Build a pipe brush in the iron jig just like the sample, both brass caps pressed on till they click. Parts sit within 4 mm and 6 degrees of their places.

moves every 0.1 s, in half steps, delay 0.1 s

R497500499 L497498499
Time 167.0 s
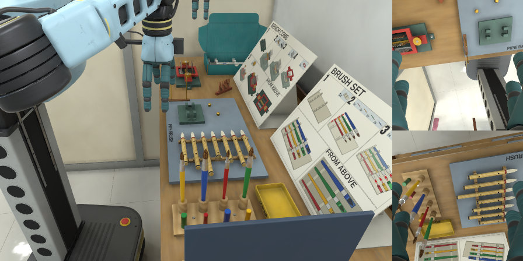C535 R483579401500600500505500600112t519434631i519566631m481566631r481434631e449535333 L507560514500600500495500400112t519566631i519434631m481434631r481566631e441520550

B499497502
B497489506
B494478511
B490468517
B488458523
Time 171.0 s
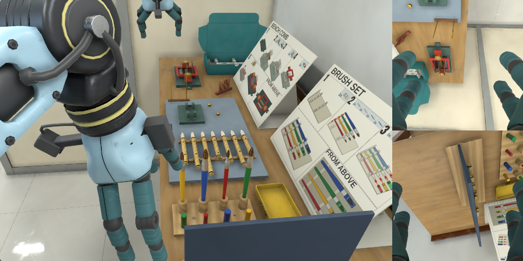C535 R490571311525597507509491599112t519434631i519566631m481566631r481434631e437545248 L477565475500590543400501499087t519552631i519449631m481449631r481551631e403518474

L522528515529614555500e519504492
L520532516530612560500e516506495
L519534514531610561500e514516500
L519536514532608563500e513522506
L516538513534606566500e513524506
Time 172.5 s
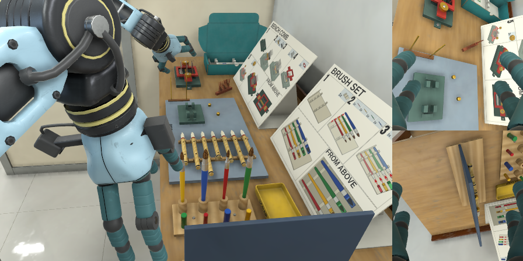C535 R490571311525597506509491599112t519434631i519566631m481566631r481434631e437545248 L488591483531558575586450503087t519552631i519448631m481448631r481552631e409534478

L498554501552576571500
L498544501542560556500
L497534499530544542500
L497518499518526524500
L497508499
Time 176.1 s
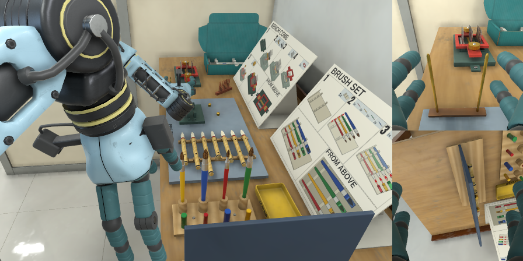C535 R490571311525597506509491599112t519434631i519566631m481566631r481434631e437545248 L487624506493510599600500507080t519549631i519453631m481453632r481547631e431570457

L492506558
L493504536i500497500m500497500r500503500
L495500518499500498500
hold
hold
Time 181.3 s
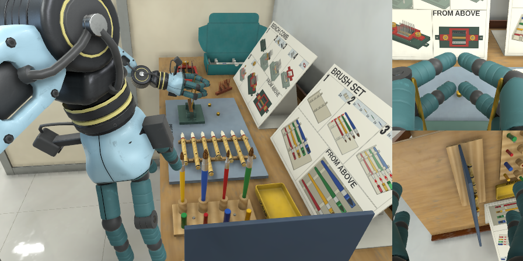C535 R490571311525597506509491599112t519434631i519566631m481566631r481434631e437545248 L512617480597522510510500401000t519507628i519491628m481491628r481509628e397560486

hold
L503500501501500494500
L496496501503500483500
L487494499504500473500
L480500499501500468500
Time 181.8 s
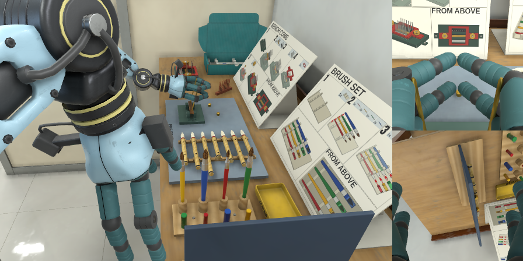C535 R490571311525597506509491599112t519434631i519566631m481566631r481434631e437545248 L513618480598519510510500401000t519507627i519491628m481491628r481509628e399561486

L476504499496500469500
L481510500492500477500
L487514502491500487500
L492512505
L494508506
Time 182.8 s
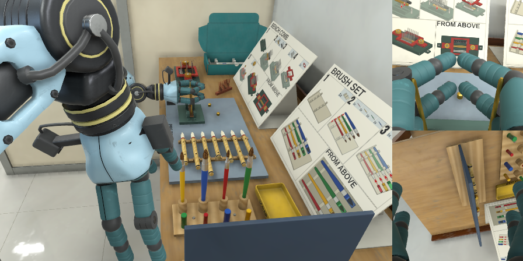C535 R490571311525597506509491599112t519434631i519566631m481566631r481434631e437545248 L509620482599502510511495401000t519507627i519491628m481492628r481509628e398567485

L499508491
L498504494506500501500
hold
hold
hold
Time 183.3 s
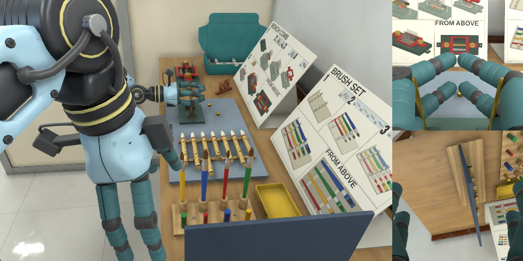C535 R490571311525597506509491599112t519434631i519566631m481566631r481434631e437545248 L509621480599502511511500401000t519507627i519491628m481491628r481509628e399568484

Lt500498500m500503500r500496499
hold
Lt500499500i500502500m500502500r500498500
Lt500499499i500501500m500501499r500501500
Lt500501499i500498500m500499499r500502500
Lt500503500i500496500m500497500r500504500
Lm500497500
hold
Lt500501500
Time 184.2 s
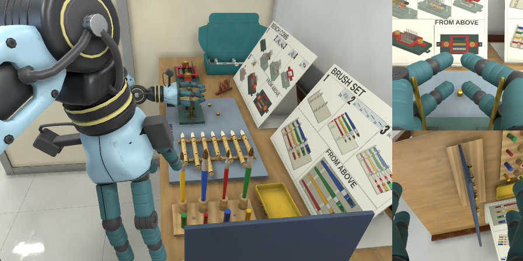C535 R490571311525597506509491599112t519434631i519566631m481566631r481434631e437545248 L509621480599502511511500401008t519511628i519487628m481488628r481513628e399568484

hold
L497490499
L499476498
L499452498
L497428499t500501500i500499500m500499500r500501500
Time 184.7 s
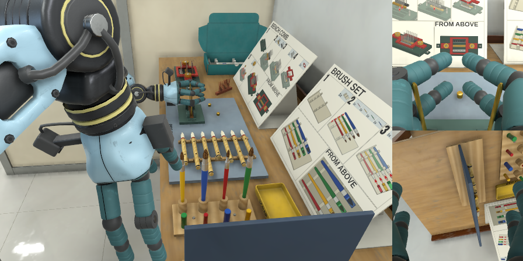C535 R490571311525597506509491599112t519434631i519566631m481566631r481434631e437545248 L509619480599502511511500401009t519512628i519486628m481487628r481514629e398567485

L497418499t500504502i500497502m500496502r500503502
L497428499t500506503i500495502m500495502r500505502
L497448499t500506503i500495502m500495502
Lr500503501
Lm500497501r500502501
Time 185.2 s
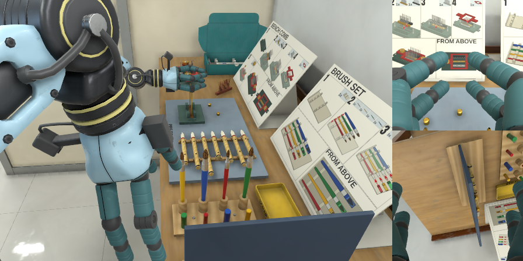C535 R490571311525597506509491599112t519434631i519566631m481566631r481434631e437545248 L509606480599502511511500401020t519518631i519482630m481482630r481518630e392562488

Lt500501500
Lt500501500i500499500
Lr500501500
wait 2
L496498498 B500501499
L494498499 B501502498
L492498498 B501503497
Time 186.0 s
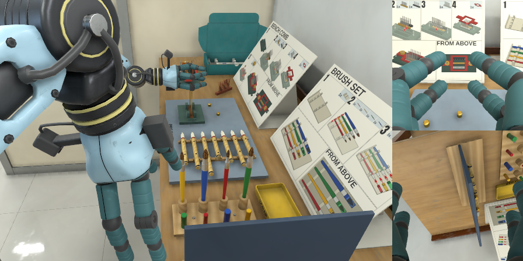C535 R490571311525597506509491599112t519434631i519566631m481566631r481434631e437545248 L509605480599502511511500401023t519520631i519480631m481480631r481520631e392561488

L492500498 B502504497
L491500497500498500500 B502505496
L488498496 B502506496
L485498495500496500500 B502506495
L482498495e498496501 B503507494
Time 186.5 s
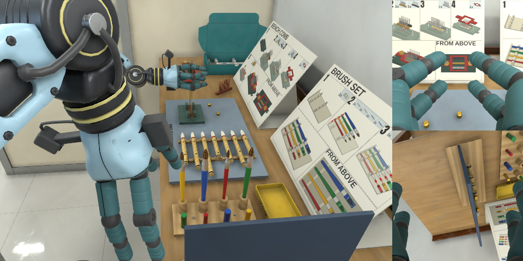C535 R490571312525597506510491599112t519434631i519566631m481566631r481434631e436545249 L509605480599502510510500401023t519520631i519480631m481480631r481520631e393561490

L482498495500496500500 B503508493
L481498493 B503509493
L480498494499496498500 B503509493
L478500493499496498500 B504510492
L477500491500496500500 B504511491
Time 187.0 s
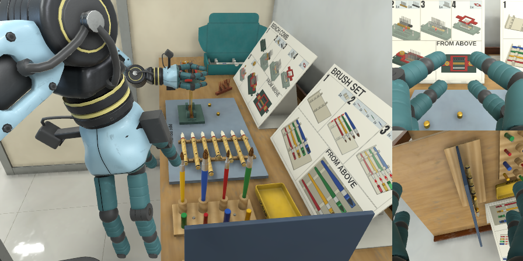C535 R489571314526597505513491599112t519434631i519566631m481566631r481434631e433545253 L509605481599502510510500401023t519520631i519480631m481480631r481520631e394560495

L476500492500496500500 B504511490
L473500492500494500500 B504512490
L472498490 B505512490
L472498490500494500500 B505513489
L472500490500494500500 B505513489
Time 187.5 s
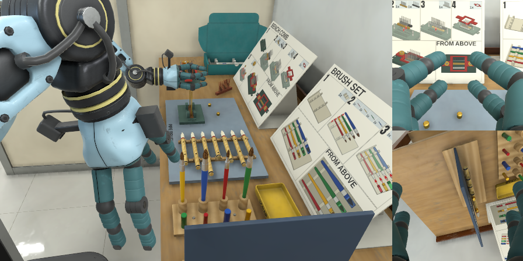C535 R488571316526597505516491598112t519434631i519566631m481566631r481434631e430545257 L509605480599502510510500400023t519520631i519480631m481480631r481520631e397560502

L470500491500494500500 B505514489
L469498489502494499500 B506515488
L469498489500494500500 B506515487
L467500490500494500500 B505515487
L466500489500494500500 B505515488
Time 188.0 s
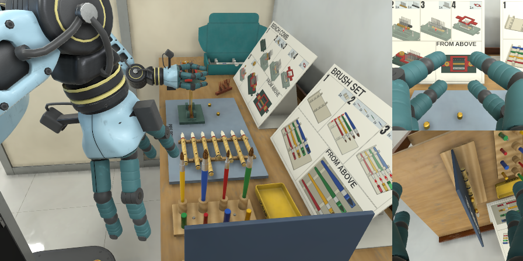C535 R487571319526597503521491597112t519434631i519566631m481566631r481434631e427545263 L509605481599502510510500400023t519520631i519480631m481480631r481520631e402560509

L465498487500494500500 B506516487
L465498487499492498500 B506516487
L466500489499492498500 B506516487
L466500489502492499500 B506516487
L465498487502494499500 B506516486
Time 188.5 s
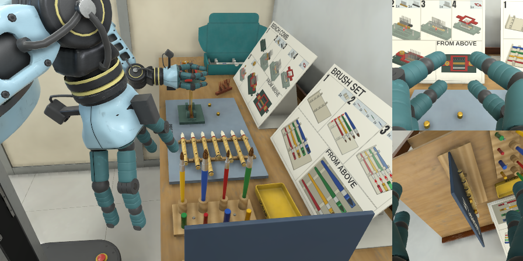C535 R486571323526597502525491596112t519434631i519566631m481566631r481434631e423545269 L509605481599502510510500401023t519520631i519480631m481480631r481520631e407561517

L465498487500494500500 B506516486
L463498488500492500500 B506516486
L465498487500492500500 B506517487
L465498487500492500500 B506516487
L466500489500494500500 B507516487
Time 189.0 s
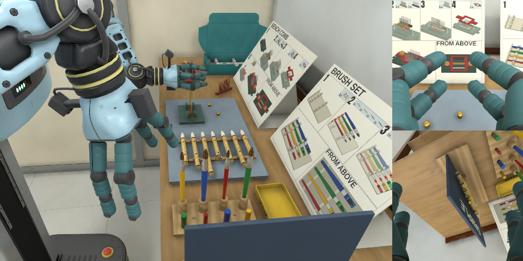C535 R485571326526597501530491595112t519434631i519566631m481566631r481434631e419545276 L509605481599502510510500401023t519520631i519480631m481480631r481520631e415561525

L466500489500494500500 B506516486
L466500489500494500500 B506516487
L465498490499492498500 B506515487
L466498489e509502496 B506515488
L468500488500494500500 B505515488
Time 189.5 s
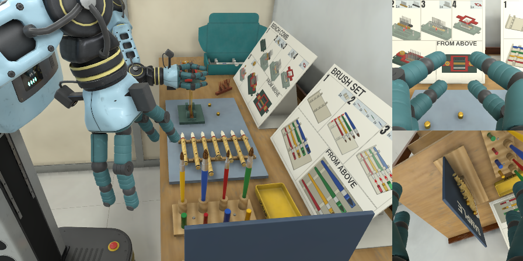C535 R484571330526597499535491593112t519434631i519566631m481566631r481434631e416545283 L509605481599502510510500401023t519520631i519480631m481480631r481520631e424562532

L469498489500494500500 B505514488
L470498491500494500500 B505513488
L471498488502494499500 B505513489
L472500490502494499500 B505513490
L473500492500494500500 B505512490
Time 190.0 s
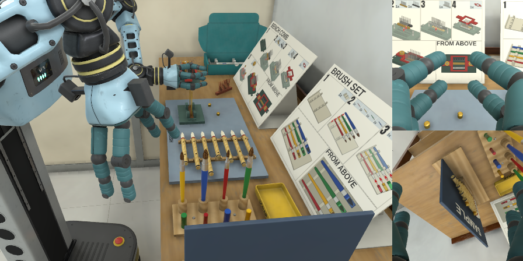C535 R484571333526597498539491592112t519434631i519566631m481566631r481434631e414545289 L509605481599502510510500400023t519520631i519480631m481480631r481520631e434563537

L474500493500494500500 B504512490
L476498492500494500500 B504511491
L476498492 B504510491
L478500493500496500500 B504510492
L480500492500496500500 B503509493
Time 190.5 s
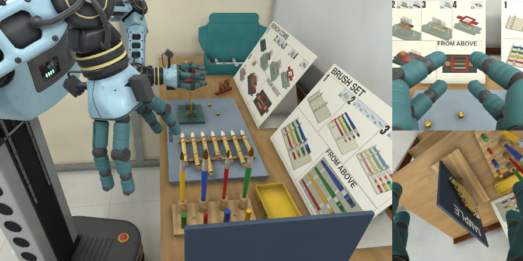C535 R484571336526597497542491590112t519434631i519566631m481566631r481434631e412545294 L509605481599502510510500401023t519520631i519480631m481480631r481520631e443565540

L481500493499496498500 B503508493
L481498493499496498500 B503507493
L482498495 B502507494
L485498495500496500500 B502506496
L486498497 B502505496
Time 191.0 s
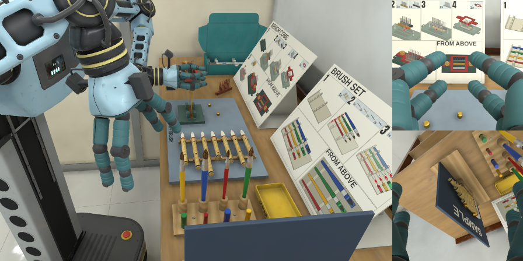C535 R483571337526597497545491589112t519434631i519566631m481566631r481434631e411545298 L509605481599502510510500401023t519520631i519480631m481480631r481520631e450567541

L489498498 B502504496
L492500496 B501504497
L493500497
L493500500 B501502499
L496498501500498500500
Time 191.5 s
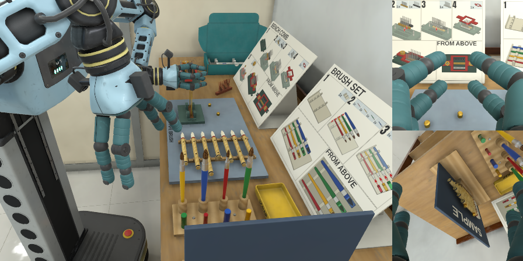C535 R483571338526597496546491589112t519434631i519566631m481566631r481434631e410545300 L509605481599502510510500401023t519520631i519480631m481480631r481520631e453567542

L497498499
hold
hold
hold
hold
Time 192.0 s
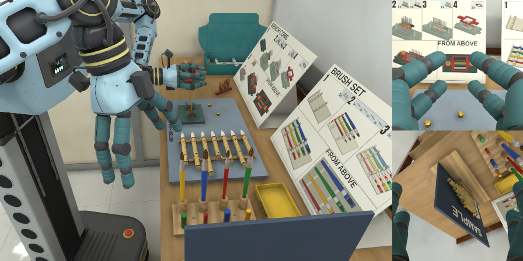C535 R484571338526597496546491588112t519434631i519566631m481566631r481434631e410545300 L509605481599502511511500401023t519520631i519480631m481480631r481520631e454568542

L499500498498498501500
L501498487492494505500
L506498472484486513500
L510496450471474521500
L513496432462464530500
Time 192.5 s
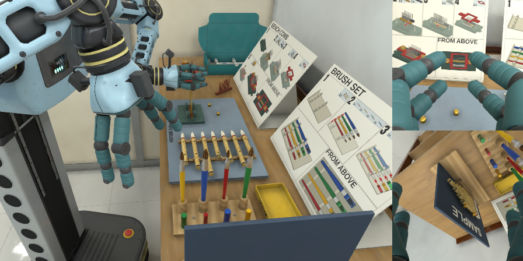C535 R483571339526597496546491588112t519434631i519566631m481566631r481434631e410545300 L509605478599507516516495401023t519520631i519480631m481480631r481520631e456569540

L511494426462464532500e572548412
L509494430465470530500e521594426
L508494440469474525500e465646432
L509498451469474523500e427678419
L508502473476476518500e430640426
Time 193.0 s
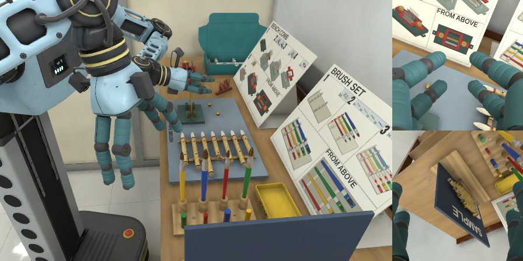C535 R484571338526597496546491588112t519434631i519566631m481566631r481434631e410545300 L512604463589533532541477412024t519520631i519480631m481480631r481520631e466584524

L507504493485484510500e454580451
Le478532481
hold
hold
hold
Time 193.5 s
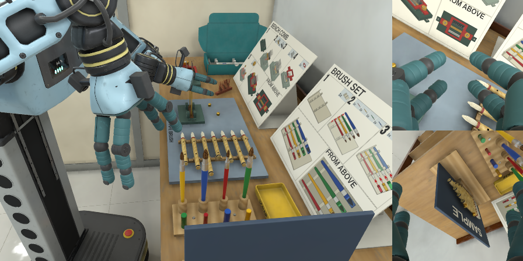C535 R484571338526597496546491588112t519434631i519566631m481566631r481434631e410545300 L513605461583542536550472418024t519520631i519480631m481480631r481520631e457602514

hold
L502500484494506509500
L506504465484512520500e517496482
L515514432471514540500e532496457
L522526406461510557500e550490434
L524538391452496570500e563482411
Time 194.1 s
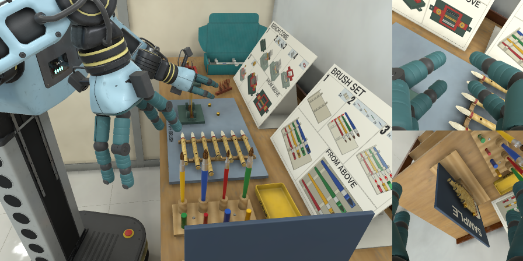C535 R483571338526597496546491588112t519434631i519566631m481566631r481434631e410545300 L514606456580553529549471418024t519520631i519480631m481480631r481520631e459602511

L523546389450478576500e569468404
L521552400451458575500e565458407
L517554417454440569500e555452420
L513556436459426558500e546452439
L511558455464416550500e536456460
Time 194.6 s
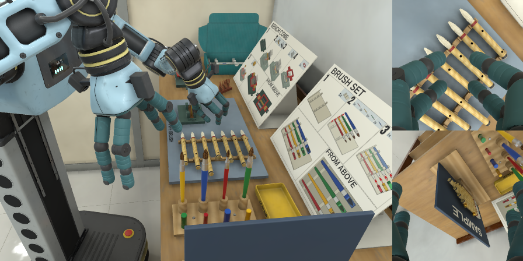C535 R484571338526597496546491588112t519434631i519566631m481566631r481434631e410545300 L519618434539591515576478439024t519520631i519480631m481480631r481520631e472596493

L507556471467412541500e525468479
L506552484470412531500e508488487
L503542493477426523500
L502532499482446517500
L499520503489468509500
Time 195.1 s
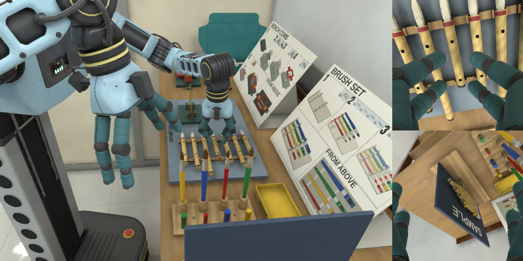C535 R484571338526597496546491588112t519434631i519566631m481566631r481434631e410545300 L520629427504600505600496496024t519520631i519480631m481480631r481520631e476591487

hold
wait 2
L498498501
hold
L498506501t500497499i500504499m500504499r500495499
L499520503499500498500t500488495i500518493m500519493r500481493
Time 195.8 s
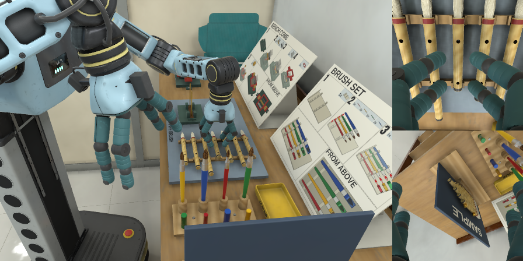C535 R484571338526597496546491588112t519434631i519566631m481566631r481434631e410545300 L520632427500600501599500511024t519520631i519480631m481480631r481520631e475592487

L498532504t500496499i500506499m500507498r500494498
L499538506t500488496i500518493m500519492r500482492
L499532506t500504503i500493504m500492504r500508504
Lm500491504r500509504
Lt500508503i500488505m500490504
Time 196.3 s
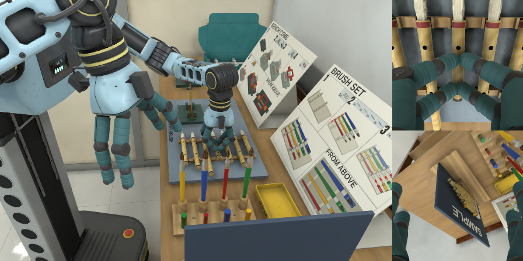C535 R483571338526597496546491588112t519434631i519566631m481566631r481434631e410545300 L520637427500600500599500511000t519510628i519494627m481493627r481507627e474594487

Li500491502m500493502r500506502
L498502501t500501500i500497501m500497501
Li500500499m500499500r500501500
hold
hold
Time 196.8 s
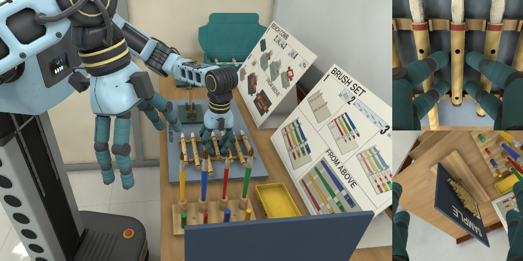C535 R484571338526597496546491588112t519434631i519566631m481566631r481434631e410545300 L520639427500600500599500511017t519516631i519483631m481483631r481516631e474594487

Lt500497499i500504499m500504499r500496499
Lt500485494i500523490m500523490r500477490
Lt500474486i500537477m500538476r500462476
Lt500473483i500538471m500539470r500461470
L499490503t500479489i500531480m500532479r500468479
